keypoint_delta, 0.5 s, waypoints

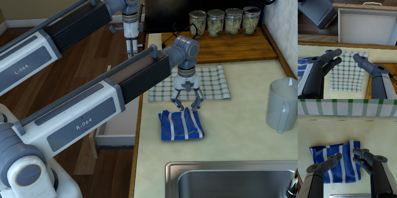R 93 735 888, 3 100 0, 100 -3 2, 26, tips 0 -22 146, 12 21 147, -12 21 147. L -100 625 1098, 0 100 -1, 4 1 100, 26, tips 0 23 145, 12 -21 147, -12 -21 146. Camera 1693, -4 61 79, 100 7 0

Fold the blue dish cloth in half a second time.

R500520500495500501504499501t500500500i500500500m500500500 L500500500499500495500500504t500500500i500500501m500500500
